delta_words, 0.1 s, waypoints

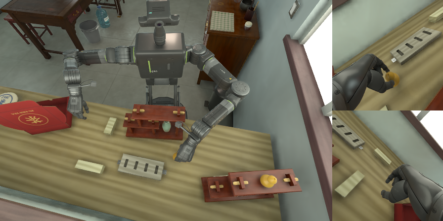R -454 780 439, 0 100 0, -6 0 -100, 13, tips 15 27 124, 15 66 125, 6 44 74, -10 40 66, -21 39 60. L 57 869 235, -22 97 10, 41 0 91, 14, tips 15 -26 125, 15 -66 126, 7 -44 70, -10 -40 61, -21 -39 55. Base. Camera 947, -1 86 51, 100 1 0

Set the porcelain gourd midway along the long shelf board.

R away 1 tipaway 0 open 1t500500500i500501500m500500499r500500500l500500500 L left 9 up 42 away 9 close 13t501487497i501512497m500500497r500500497l500500498 B500500500
